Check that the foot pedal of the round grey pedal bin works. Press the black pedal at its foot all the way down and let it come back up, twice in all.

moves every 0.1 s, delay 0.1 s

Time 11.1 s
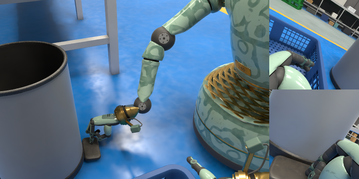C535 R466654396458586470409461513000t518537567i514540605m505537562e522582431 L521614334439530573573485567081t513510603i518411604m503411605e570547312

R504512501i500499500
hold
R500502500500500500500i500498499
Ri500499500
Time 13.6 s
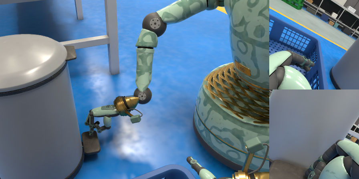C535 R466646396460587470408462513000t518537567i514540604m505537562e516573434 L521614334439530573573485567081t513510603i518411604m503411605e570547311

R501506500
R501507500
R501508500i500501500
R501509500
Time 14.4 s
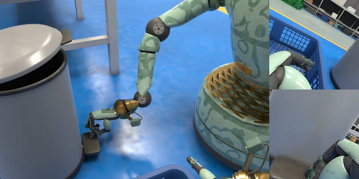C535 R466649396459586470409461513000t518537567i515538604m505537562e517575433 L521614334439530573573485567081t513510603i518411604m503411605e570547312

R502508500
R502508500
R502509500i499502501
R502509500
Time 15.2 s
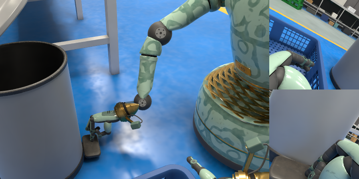C535 R466651396459586470409461513000t518537567i515539604m505537562e519578432 L521614334439530573573485567081t513510603i518411604m503411605e570547311

R502511500
R501511500
R501510501i499505501
R502509501
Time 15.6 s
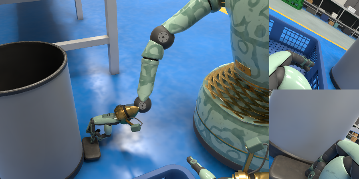C535 R466654396459586470409461513000t518537567i515540604m505537562e521581431 L521614334439530573573485567081t513510603i518411604m503411605e570547311

R502509501
R502510500
R502511500
hold
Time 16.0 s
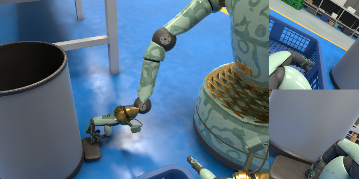C535 R466654396458586470409460513000t518537567i515539604m505537562e522582431 L521614334439530573573485567081t513510603i518411604m503411605e570547312

hold
R502505501
R502499501
R501490501i499506501
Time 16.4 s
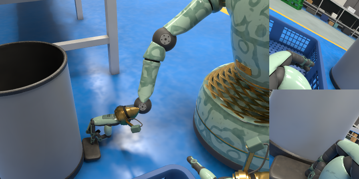C535 R466654396460586470409462512000t518537567i514540605m505537562e521580431 L521614334439530573573485567081t513510603i518411604m503411605e570547311

R500480501
R501473501
R503471501i499505501
R508468504i500501500
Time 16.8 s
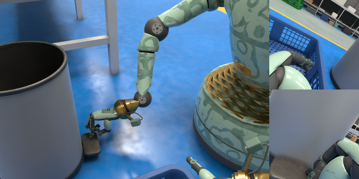C535 R467647396460587470408462512000t518537567i514542605m505537562e516573434 L521614334439530573573485567081t513510603i518411604m503411605e570547311

R514464507i500499500e488468517
R519462509i500499500
R522464511
R522470511
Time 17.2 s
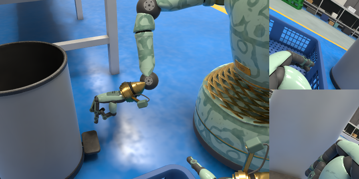C535 R474630400460587470408462513000t518537567i514541605m505537562e510555442 L521614334439530573573485567081t513510603i518411604m503411605e570547311

R519476510i500499500
R514483507
R509490504
R504496503
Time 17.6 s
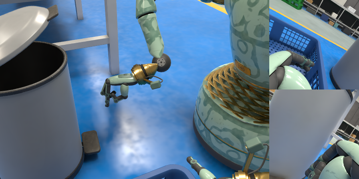C535 R481620403460587470408462512000t518537567i514540604m505537562e509549446 L521614334439530573573485567081t513510603i518411604m503411605e570547311

hold
hold
hold
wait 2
R500501499
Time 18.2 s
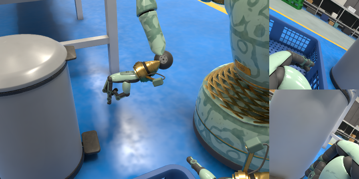C535 R481619404460587470408462512000t518537567i515540604m505537562e509548446 L521614334439530573573485567081t513510603i518411604m503411605e570547311

hold
hold
hold
hold
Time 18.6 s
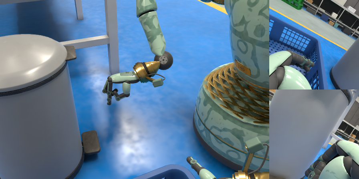C535 R481620403460587470408462512000t518537567i515540604m505537562e509549446 L521614334439530573573485567081t513510603i518411604m503411605e570547311

hold
hold
hold
hold
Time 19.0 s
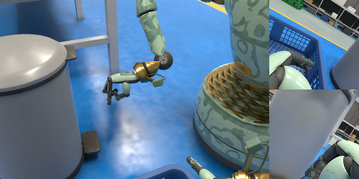C535 R481620403460587470408462512000t518537567i515540604m505537562e509549446 L521614334439530573573485567081t513510603i518411604m503411605e570547311

hold
hold
hold
hold
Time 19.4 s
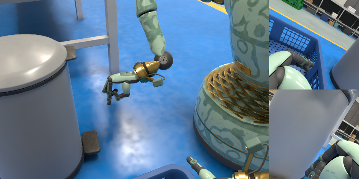C535 R481620403460587470408462512000t518537567i515540604m505537562e509549446 L521614334439530573573485567081t513510603i518411604m503411605e570547311

done
